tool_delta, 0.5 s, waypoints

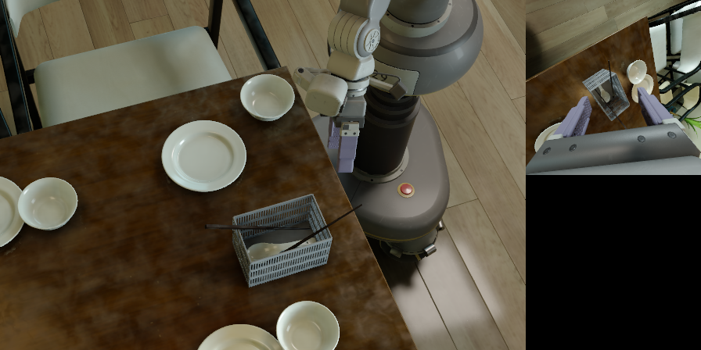R 190 1307 844, -3 87 -50, 8 -50 -87, 80. Camera 1563, 3 85 52, 100 -4 0

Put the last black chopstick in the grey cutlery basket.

R502497485498496499501
